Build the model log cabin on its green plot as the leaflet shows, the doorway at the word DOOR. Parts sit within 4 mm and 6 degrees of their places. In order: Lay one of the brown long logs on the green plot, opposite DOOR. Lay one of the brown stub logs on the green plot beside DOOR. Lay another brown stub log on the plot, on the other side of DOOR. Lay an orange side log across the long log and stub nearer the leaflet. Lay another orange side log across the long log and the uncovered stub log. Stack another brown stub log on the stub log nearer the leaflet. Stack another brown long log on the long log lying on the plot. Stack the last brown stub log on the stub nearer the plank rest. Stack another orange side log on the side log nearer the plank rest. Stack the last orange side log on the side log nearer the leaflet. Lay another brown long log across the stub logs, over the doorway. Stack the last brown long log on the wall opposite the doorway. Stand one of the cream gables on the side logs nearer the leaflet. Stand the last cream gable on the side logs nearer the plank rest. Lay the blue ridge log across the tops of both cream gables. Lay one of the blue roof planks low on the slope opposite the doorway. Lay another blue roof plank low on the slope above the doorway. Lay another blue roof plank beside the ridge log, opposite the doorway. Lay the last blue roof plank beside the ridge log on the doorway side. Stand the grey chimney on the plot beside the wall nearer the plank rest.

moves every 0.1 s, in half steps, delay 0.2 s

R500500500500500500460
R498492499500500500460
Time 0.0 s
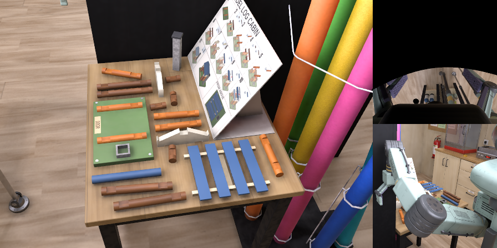C546 R409637520500600500509500400120e323605526

R493482496500500500460e502504501
R490490486500500500460e499510504
R486512470500500500460
R486538454500498500460
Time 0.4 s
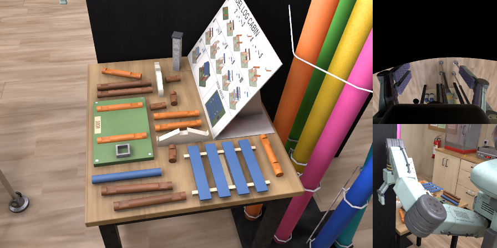C546 R408635519500600500509500400102e323605526

R485558440500498500460
R483570434498498500460e483520504
R483576430498498500460e483518504
R483576432500498500468
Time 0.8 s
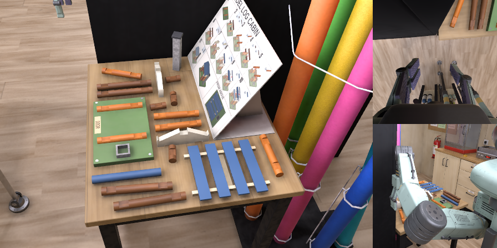C546 R405642511500600501510501401070e321609527

R485576434500498500500
R488576435498498500500
R487572439498498500500e508516506
R488562451e507512504
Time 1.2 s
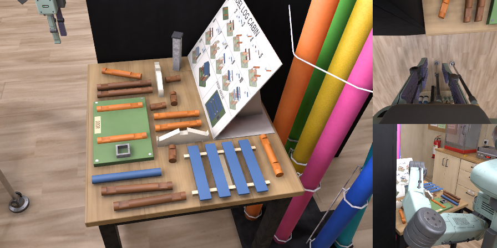C546 R401661494500600501512501401029e319613528

R492546467e507510504
R497528480
R498512492
hold
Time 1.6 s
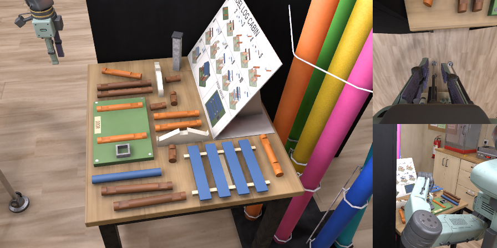C546 R399673485500600500513500401029e321616529

hold
hold
B501499500
B502496500
B504493500
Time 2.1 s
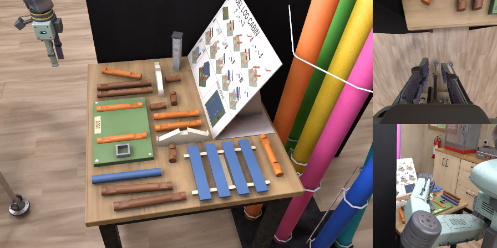C546 R399673485500600500513500401029e321617529

B506489500
B509485500
B511481500
B513477500
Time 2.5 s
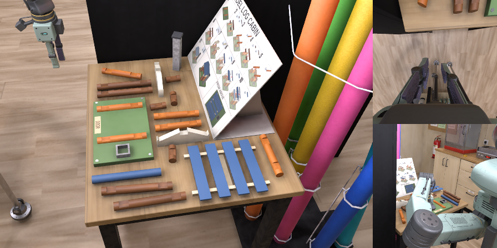C546 R401673482500600500513500401029e323617527

B515474500
B516472500
B518469500
B520466500
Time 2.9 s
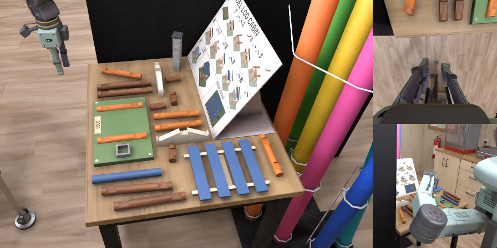C546 R406673475500600500513500401029e329617518

B521463500
B522461500
B524459500
B525458500
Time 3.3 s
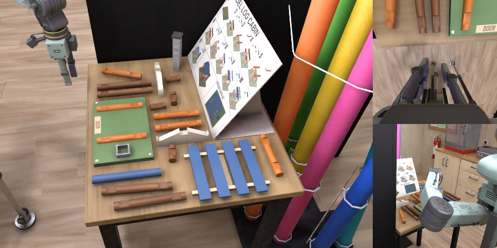C546 R415673462500600500513500401029e338617505

B526456500
B525456500
R500500500 B526455500
B526455499
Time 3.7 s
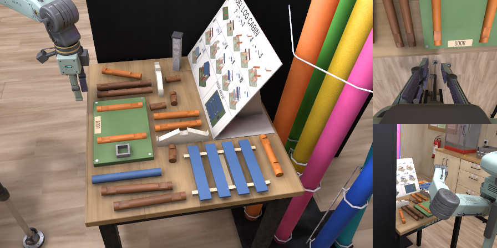C546 R429673443500600500513500401029e351617488

B527454499
B526455500
B526455500
B525456500
